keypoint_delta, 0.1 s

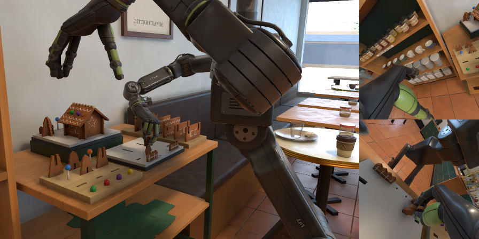R -115 358 1166, -10 96 -25, 84 -6 -54, 4, tips 15 38 124, 24 57 126, 6 57 125, -10 43 55, -22 42 51. L -172 49 607, 0 100 0, 98 0 -21, 96, tips 15 12 123, 21 -106 124, 4 -106 125, -13 -107 122, -28 -104 102. Base. Camera 1236, 1 22 97, 100 -2 0

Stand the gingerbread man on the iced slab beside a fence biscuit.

R500505500504499497497500502t502509497i499495499m500496499r500500500l500500500 L500500500 B500500500
